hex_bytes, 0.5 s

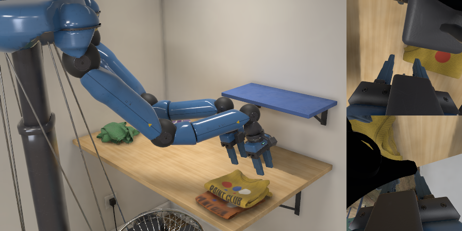R 314 703 1318, 28 96 -2, 73 -20 65, 45. L 233 704 1411, 27 96 -1, -73 20 -65, 45. Base. Camera 815, -1 34 94, 100 4 0

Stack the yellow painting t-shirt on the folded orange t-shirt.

7E77FF78A8008008008568187FF796800800800851800800800
